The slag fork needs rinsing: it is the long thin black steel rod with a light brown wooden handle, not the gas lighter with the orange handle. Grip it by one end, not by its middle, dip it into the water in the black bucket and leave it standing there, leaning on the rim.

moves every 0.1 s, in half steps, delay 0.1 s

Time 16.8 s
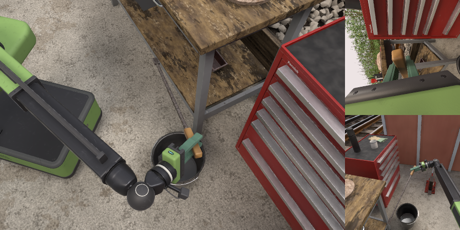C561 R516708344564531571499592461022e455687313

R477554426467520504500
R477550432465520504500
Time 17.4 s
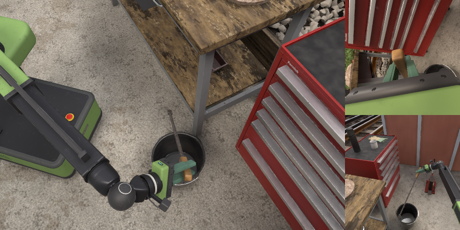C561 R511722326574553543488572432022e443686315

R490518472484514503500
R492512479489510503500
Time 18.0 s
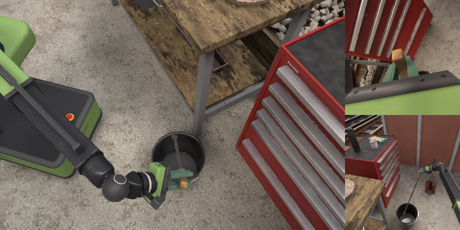C561 R509726320576560526479560422022e439686320

hold
hold
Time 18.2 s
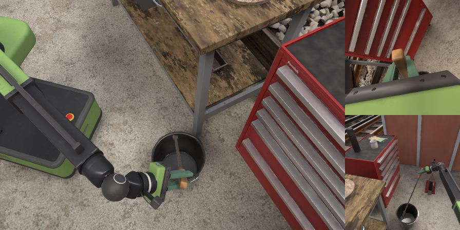C561 R509727320576560525479560423022e439686320

R500498500503500499500
R499504502e497508501
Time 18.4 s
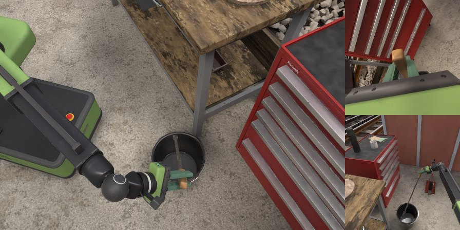C561 R508727320576560525479560423022e439687320

R499512502e497518501
R499524502e498528499
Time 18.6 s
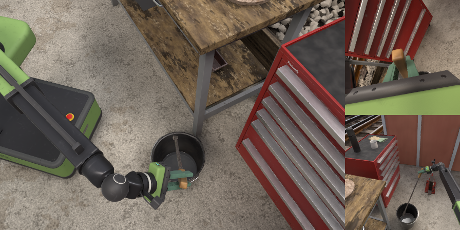C561 R509727320576559525479559422022e439687320

R498534499e498538499
R498544499e499546497
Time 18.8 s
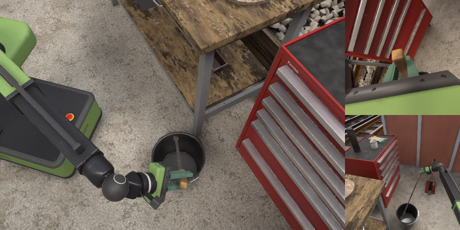C561 R509728320577559525479560422022e439689320

R498554499e500552500
R500564500e502558501
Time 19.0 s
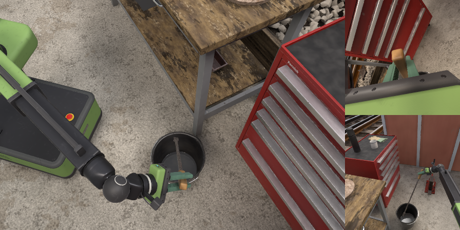C561 R508732320577559525479560422022e439692320

R500568500e504560501
R499568502e504560501
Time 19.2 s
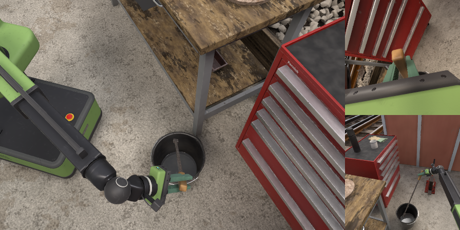C561 R508737320576560525479559422022e439697320

R497566501e502560501
R497564501e500560500
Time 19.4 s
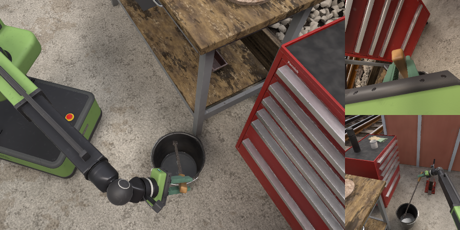C561 R509742320576560525478559422022e440702320

R498562499e500560500
R500562500e500560500
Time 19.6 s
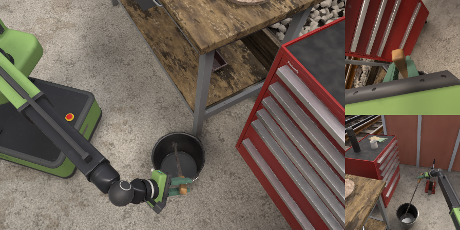C561 R508748320576561525478559422022e440707321

R500562500e500560500
R499562502e500560500
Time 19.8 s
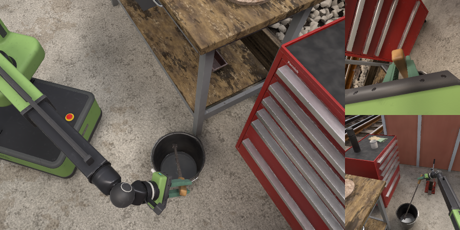C561 R508753320576561525478559422022e439712320

R497562501e500560500
R497562501e500560500
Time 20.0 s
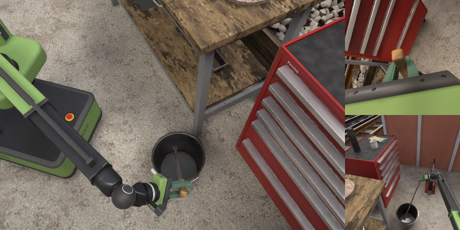C561 R509758320576561525478559422022e440717320

R498562499e500560500
R500564500e501560498
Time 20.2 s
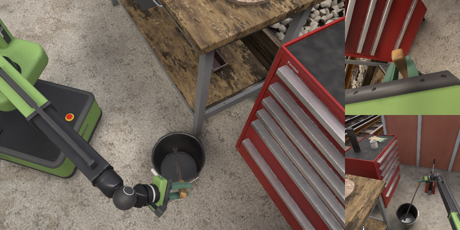C561 R508762320576561525478559422022e439722321

R500564500e501560498
R500562500e500560500
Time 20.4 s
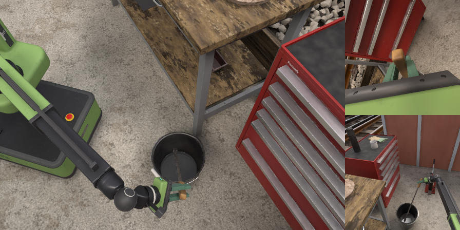C561 R508767320576561525478559422022e439727320

R497562501e500560500
R497560501e498560499
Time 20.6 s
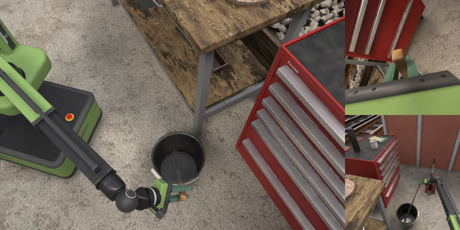C561 R509773320576561525478559422022e440732320

R497562501e500560500
R500564500e501560498
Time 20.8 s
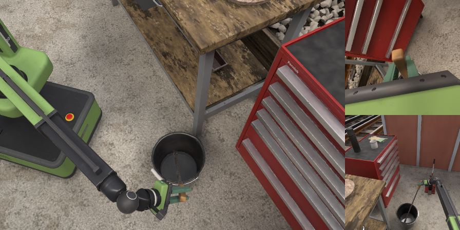C561 R508777320576561525478559422022e439737321

R500562500e501560498
R500562500e501560498
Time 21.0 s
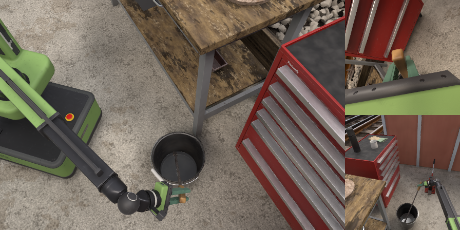C561 R508782320576561525478559422022e439742321

R498562499e500560500
R498562499e500560500
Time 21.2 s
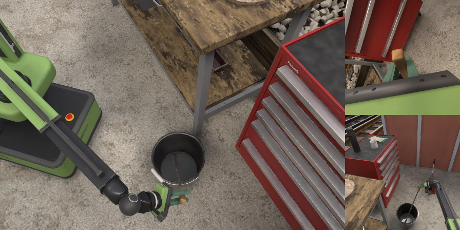C561 R509787320576561525478559422022e440747321

R498564499e500560500
R499560502e500560500
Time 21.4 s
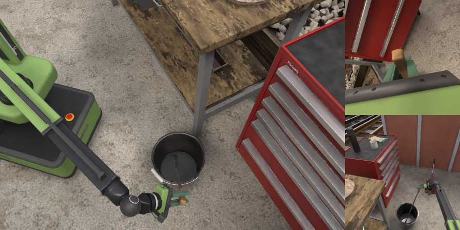C561 R508792320576561525478559422022e439752320

R499556502e496560499
R499546502e494556498
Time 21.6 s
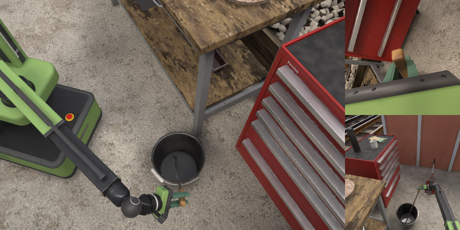C561 R508798320576561525478559422022e440757320

R498536499e494544498
R498524499e499530497
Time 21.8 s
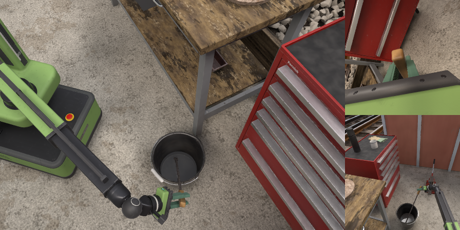C561 R509802320576560525479559422022e439762321

hold
R500504500
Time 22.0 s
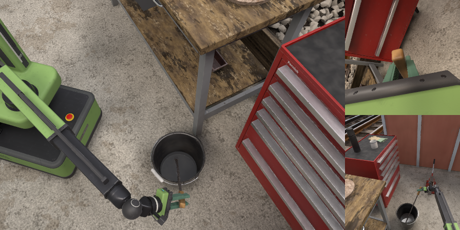C561 R508804320577559525479560423022e439765320

hold
hold
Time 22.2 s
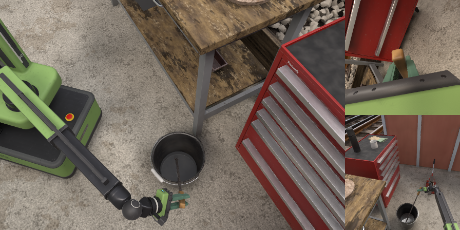C561 R508805320577559526479560423022e439765320

R500502500498500499540
R500502500498500499540
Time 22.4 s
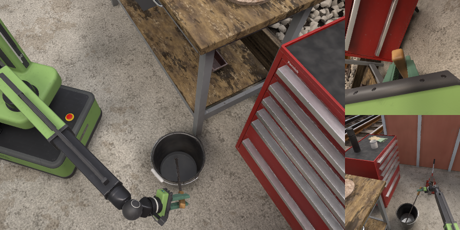C561 R509805320577559526479560423022e439765320

R500502500498500499540
R500500500498500499540
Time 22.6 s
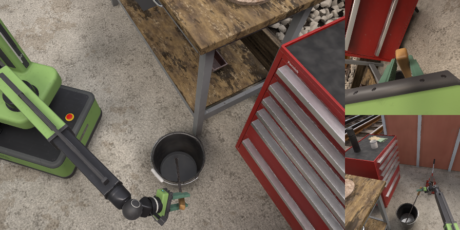C561 R509805320577559525479560423042e439765320

R500500500498500499540
R500500500500500500540
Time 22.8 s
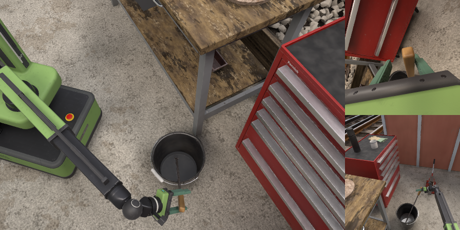C561 R509805320577559525479560422070e439765320

hold
hold
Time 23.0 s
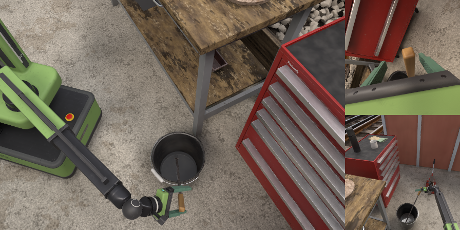C561 R509805320577559525479559422099e439765320

hold
hold
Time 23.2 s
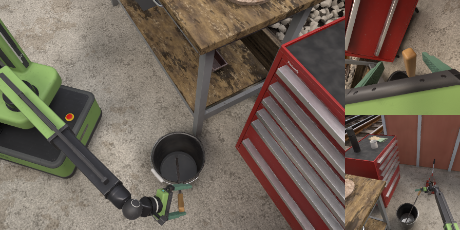C561 R509805320577559525479560422110e439765320

R493500502
R475500505
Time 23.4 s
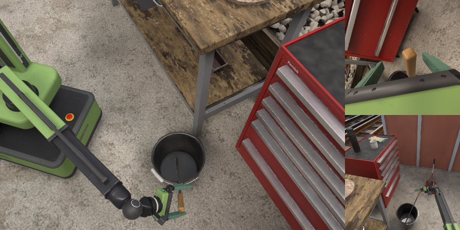C561 R509805320577559525479560422110e439765320

R451498508501498498500
R421496511
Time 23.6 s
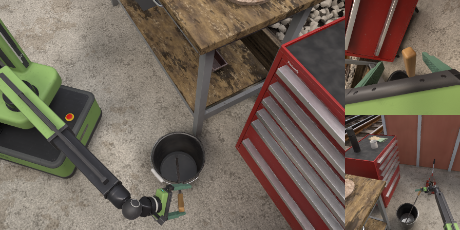C561 R507805320577559525479560422110e438765321

R401494515501498496500
R387494519501498496500
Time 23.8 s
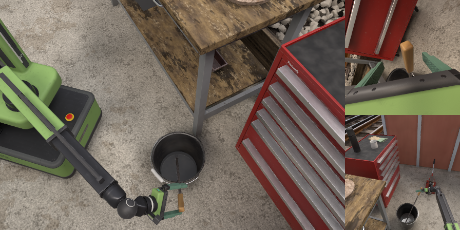C561 R502805321577559525480560422110e433765321

R389494519501498496500
R398494518
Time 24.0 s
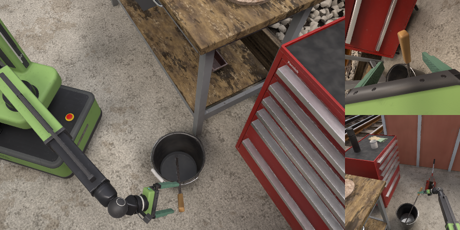C561 R493804322577558526481560422110e424765323

R415496515503498499500
R436498511
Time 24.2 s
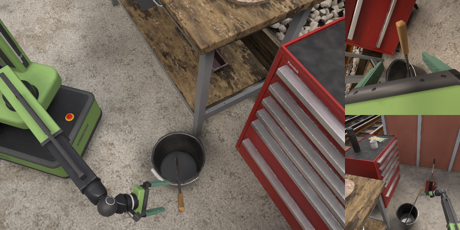C561 R484804324578557526482561423110e415765325

R456498507
R476500503500498500500
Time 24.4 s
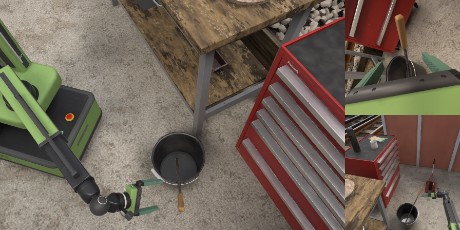C561 R478803325578557527482561423110e410765326

R489500501
R497500501
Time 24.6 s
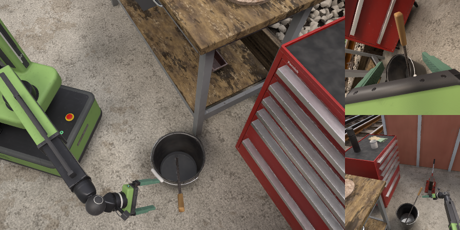C561 R475803325578556527483561423110e407765326

R500500500500500500500
hold
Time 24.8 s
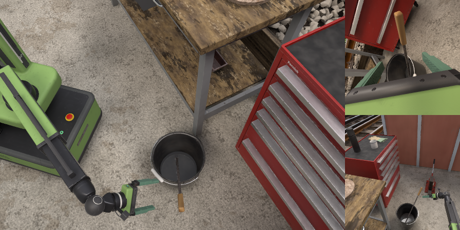C561 R475803325578557527483561423110e407765326

hold
hold
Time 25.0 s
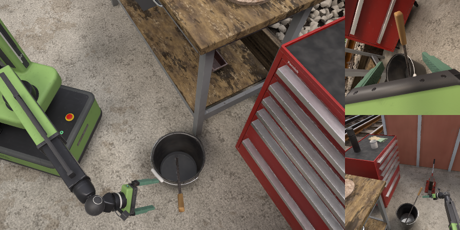C561 R475803325578557527483561423110e407765326

hold
hold
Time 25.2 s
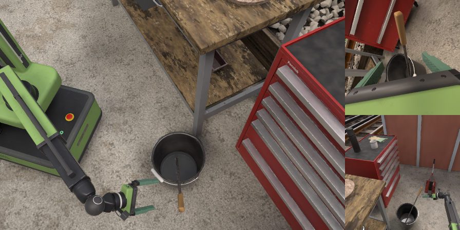C561 R475803325578557527483561423110e407765326

hold
hold
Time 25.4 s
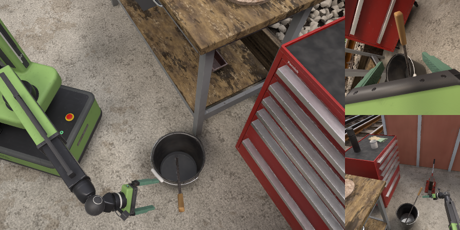C561 R475803325578557527483561423110e407765326

hold
hold
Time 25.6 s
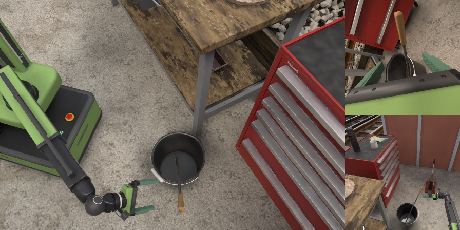C561 R475803325578557527483561423110e407765326

hold
hold
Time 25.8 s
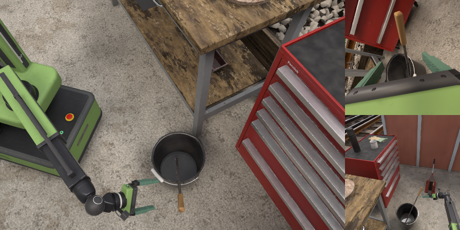C561 R475803325578557527483561423110e407765326

hold
hold
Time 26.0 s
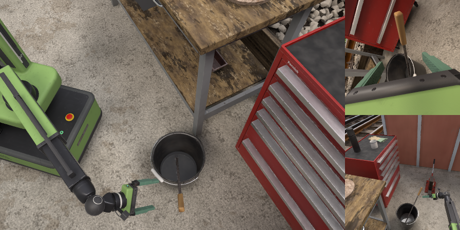C561 R475803325578557527483561423110e407765326

hold
hold
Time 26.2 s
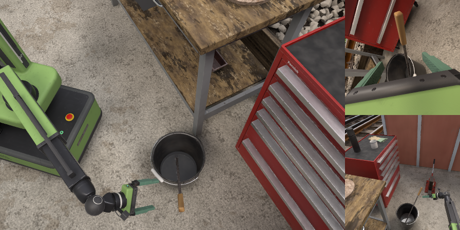C561 R475803325578557527483561423110e407765326

done
